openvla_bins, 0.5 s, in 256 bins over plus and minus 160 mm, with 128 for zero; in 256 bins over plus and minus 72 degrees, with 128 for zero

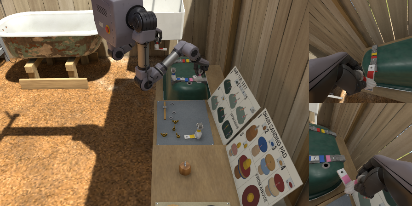R 285 -188 1748, 3 80 60, 78 -39 48, 12, tips 15 32 124, 21 59 125, 5 59 125, -12 43 55, -28 40 51. L 21 -466 2104, 2 80 60, -83 35 -44, 12, tips 14 -32 124, 21 -58 125, 5 -59 125, -12 -43 56, -28 -40 51. Base. Camera 1111, -3 -80 -60

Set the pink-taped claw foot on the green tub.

152 86 174 126 80 91 0 128 128 128 128 128 128 128 128 128 128 128 128 128 128 128 128 128 128 128 128 128 0 128 128 128 128 128 128 128 128 128 128 128 128 128 128 128 128 128 128
